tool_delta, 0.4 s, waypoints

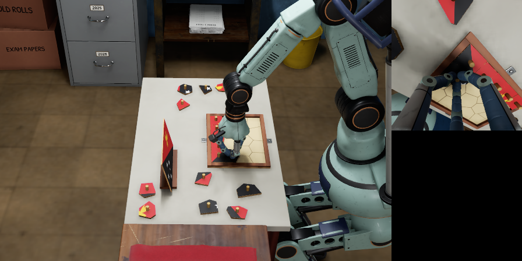R 130 1151 1215, 0 100 0, -22 0 97, 4, tips 0 -8 146, 9 5 146, -10 6 146. Base. Camera 1178, 1 66 75, 100 -1 0

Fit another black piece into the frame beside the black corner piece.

R500500501500500500506t500496500i503502500m497501500 B500500500
